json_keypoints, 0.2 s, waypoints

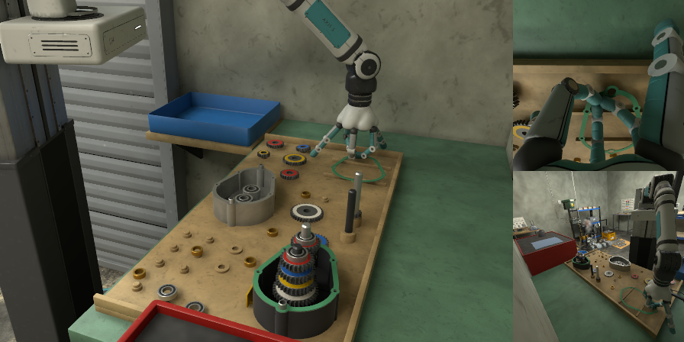R 718 161 20, 0 0 -100, 32 -95 0, 0, tips 0 -6 131, 105 -34 136, 6 7 133, -6 5 133, -105 -34 136. Base. Camera 527 -1002 527, -6 90 -43, 100 6 0
{"arm": {"points": [717.7, 160.9, 139.8, 715.1, 170.2, 19.7, 721.4, 151.3, 19.8], "thumb": [0.0, -6.3, 131.2], "index": [105.0, -34.0, 135.8], "middle": [6.2, 6.6, 133.1], "ring": [-6.4, 5.4, 132.8], "little": [-104.9, -33.9, 136.3]}, "base": [0.0, 0.0, 0.000]}

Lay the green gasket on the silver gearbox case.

{"arm": {"points": [717.7, 161.0, 139.8, 715.1, 170.2, 19.8, 721.5, 151.3, 19.9], "thumb": [0.0, -4.9, 130.4], "index": [98.9, -32.0, 139.9], "middle": [2.3, 3.6, 130.1], "ring": [-3.1, 4.4, 130.3], "little": [-100.8, -32.7, 138.6]}, "base": [0.0, -0.1, 0.000]}
